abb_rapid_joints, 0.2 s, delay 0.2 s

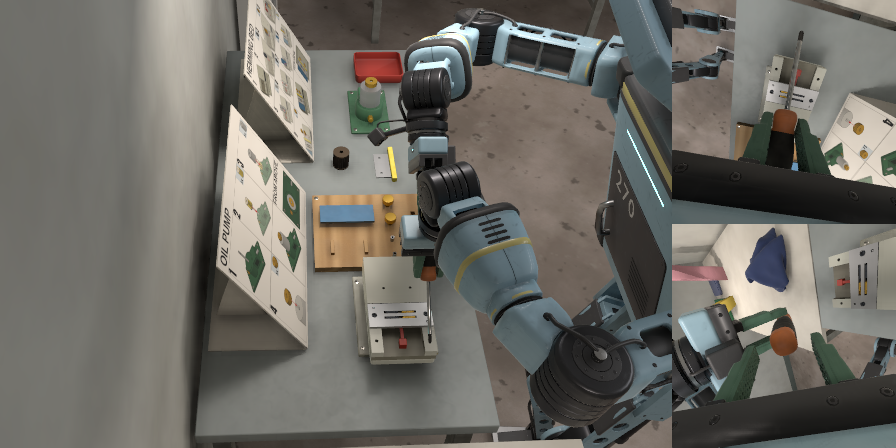R joints 95 37 -72 105 107 -57 -116, 451 -4 314, 1 77 -63, 0 -63 -77, 60. L joints 109 26 -86 98 -82 90 163, 453 69 261, 0 -9 -100, 100 1 0, 26. Torso joints 496. Base. Camera 667 791 1193, -5 -66 -75, -100 5 3
T_ROB_R: MoveAbsJ [94.7,36.7,-72.2,105.1,107.3,-57.2,-116.3], vmax, fine, tool0;
T_ROB_R: g_MoveTo 59.8;
T_ROB_L: MoveAbsJ [108.6,26.1,-86.4,98.1,-82.1,90.2,162.8], vmax, fine, tool0;
T_ROB_L: g_MoveTo 26.3;
Set_torso [496.2];
Set_base [0.0,0.0,0.0];

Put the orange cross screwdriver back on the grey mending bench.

T_ROB_R: MoveAbsJ [93.4,46.3,-72.3,111.3,99.3,-58.3,-120.6], vmax, fine, tool0;
T_ROB_R: g_MoveTo 74.8;
T_ROB_L: MoveAbsJ [108.4,24.9,-87.6,94.7,-83.3,91.2,160.5], vmax, fine, tool0;
T_ROB_L: g_MoveTo 0.0;
Set_base [0.0,-0.1,0.0];
